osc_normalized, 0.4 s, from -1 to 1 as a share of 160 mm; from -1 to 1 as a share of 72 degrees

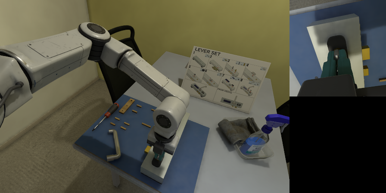R 472 -369 864, 0 1 -100, 51 86 1, 7. Base. Camera 165 -265 1415, 76 -8 -65, -5 -100 6

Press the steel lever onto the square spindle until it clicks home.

[-0.004, 0.006, 0.011, 0.000, 0.000, 0.000, 0.54, 0.000, 0.000, 0.000]
